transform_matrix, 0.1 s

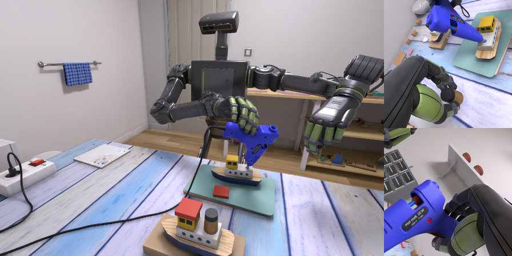R 611 194 197, 85 23 -47, 26 60 75, 36, tips 17 14 124, 21 64 125, 4 66 125, -13 68 122, -28 61 109. L 517 376 147, 0 0 -100, -77 64 0, 18, tips 15 -28 125, 24 -61 126, 7 -62 126, -11 -43 56, -22 -42 51. Base. Camera 1061 222 370, -88 -32 -34, -34 94 0
right matrix: -0.459 0.256 0.850 0.611 0.762 0.605 0.230 0.194 -0.456 0.754 -0.473 0.197; gripper: 0.036; thumb: 0.017 0.014 0.124; index: 0.021 0.064 0.125; middle: 0.004 0.066 0.125; ring: -0.013 0.068 0.122; little: -0.028 0.061 0.109
left matrix: -0.640 -0.769 0.005 0.517 -0.769 0.640 -0.002 0.376 -0.002 -0.005 -1.000 0.147; gripper: 0.018; thumb: 0.015 -0.028 0.125; index: 0.024 -0.061 0.126; middle: 0.007 -0.062 0.126; ring: -0.011 -0.043 0.056; little: -0.022 -0.042 0.051
base: 0.000 0.000 0.000

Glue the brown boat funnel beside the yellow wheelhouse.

right matrix: -0.460 0.257 0.850 0.611 0.763 0.605 0.230 0.194 -0.455 0.754 -0.474 0.206; gripper: 0.022; thumb: 0.015 0.034 0.121; index: 0.021 0.056 0.123; middle: 0.004 0.061 0.124; ring: -0.013 0.065 0.121; little: -0.027 0.062 0.109
left gripper: 0.003; thumb: 0.017 -0.040 0.121; index: 0.023 -0.055 0.124; middle: 0.006 -0.056 0.124
